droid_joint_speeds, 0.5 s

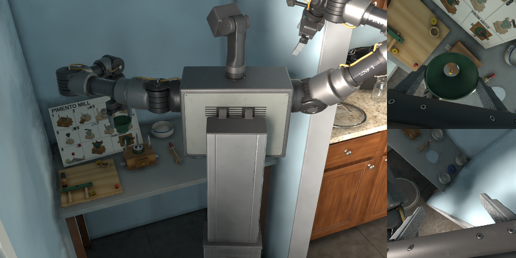R joints 32 138 50 136 -43 62 118, 218 -226 714, 52 20 -83, 85 -22 48, 110. L joints 90 76 -96 111 -84 -2 -2, 398 509 253, 0 0 -100, 79 -61 0, 95. Torso joints 900. Base. Camera -1101 55 1201, 83 6 -55, 6 -100 -3

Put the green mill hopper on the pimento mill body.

[0.00, 0.00, 0.00, 0.00, -0.01, 0.00, -0.01, 0.00, -0.40, -0.31, -0.09, -0.16, 0.39, -0.27, 0.11, 0.23, 0.000, 0.000, 0.000, 0.000]
